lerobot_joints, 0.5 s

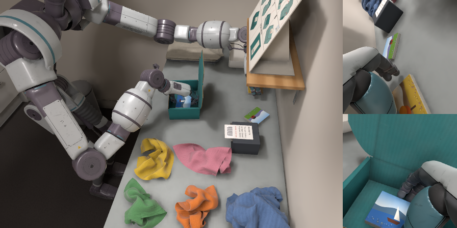R joints 50 25 -55 122 11 -80 63, 568 89 826, 1 28 -96, 99 11 4, 72, tips 22 13 154, 30 104 154, 6 106 154. L joints 74 28 -33 59 75 -71 -87, 919 254 837, 36 2 -93, -6 100 0, 119, tips 21 12 152, 30 -129 154, 6 -129 154. Torso joints 473. Base. Camera 774 -873 1728, -19 68 -71, 98 21 -7
{"right_j1.pos": 49.6, "right_j2.pos": 24.6, "right_j3.pos": -55.3, "right_j4.pos": 122.4, "right_j5.pos": 10.6, "right_j6.pos": -80.5, "right_j7.pos": 63.5, "right_grip.pos": 60, "right_thumb_x.pos": 21.6, "right_thumb_y.pos": 12.8, "right_thumb_z.pos": 153.6, "right_index_x.pos": 30.1, "right_index_y.pos": 103.8, "right_index_z.pos": 154.5, "right_middle_x.pos": 6.3, "right_middle_y.pos": 105.9, "right_middle_z.pos": 154.4, "left_j1.pos": 73.7, "left_j2.pos": 27.9, "left_j3.pos": -32.6, "left_j4.pos": 59.5, "left_j5.pos": 75.2, "left_j6.pos": -70.9, "left_j7.pos": -87.1, "left_grip.pos": 100, "left_thumb_x.pos": 21.0, "left_thumb_y.pos": 12.4, "left_thumb_z.pos": 152.0, "left_index_x.pos": 30.3, "left_index_y.pos": -129.1, "left_index_z.pos": 153.7, "left_middle_x.pos": 5.6, "left_middle_y.pos": -128.8, "left_middle_z.pos": 154.2, "t1.pos": 472.6, "forward.pos": 0.0, "left.pos": 0.0, "turn_left.pos": 0.0}

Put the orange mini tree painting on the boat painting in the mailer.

{"right_j1.pos": 49.6, "right_j2.pos": 24.5, "right_j3.pos": -55.2, "right_j4.pos": 122.1, "right_j5.pos": 11.3, "right_j6.pos": -80.6, "right_j7.pos": 63.3, "right_grip.pos": 61, "right_thumb_x.pos": 21.5, "right_thumb_y.pos": 11.0, "right_thumb_z.pos": 153.6, "right_index_x.pos": 30.1, "right_index_y.pos": 102.6, "right_index_z.pos": 154.5, "right_middle_x.pos": 6.0, "right_middle_y.pos": 104.9, "right_middle_z.pos": 154.4, "left_j1.pos": 73.9, "left_j2.pos": 27.0, "left_j3.pos": -32.6, "left_j4.pos": 57.1, "left_j5.pos": 75.2, "left_j6.pos": -70.2, "left_j7.pos": -88.8, "left_grip.pos": 100, "left_thumb_x.pos": 21.1, "left_thumb_y.pos": 12.4, "left_thumb_z.pos": 152.0, "left_index_x.pos": 30.2, "left_index_y.pos": -128.2, "left_index_z.pos": 153.5, "left_middle_x.pos": 5.6, "left_middle_y.pos": -128.5, "left_middle_z.pos": 154.2, "t1.pos": 472.4, "forward.pos": -0.2, "left.pos": 0.1, "turn_left.pos": 0.0}
